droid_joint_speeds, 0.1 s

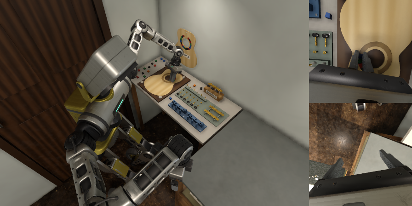R joints 106 45 -90 103 -76 99 -121, 428 -183 221, 0 0 -100, 0 100 0, 110. L joints 26 110 -66 97 -56 64 -155, 213 520 25, -12 -30 -95, -75 65 -11, 13. Torso joints 355. Base. Camera 476 -446 950, -26 60 -76, 95 31 -8

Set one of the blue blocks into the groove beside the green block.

[0.00, 0.01, 0.00, 0.00, 0.00, 0.00, 0.00, 0.00, -0.08, -0.04, 0.11, 0.04, -0.20, 0.04, 0.22, 1.00, 0.000, 0.000, 0.000, 0.00]
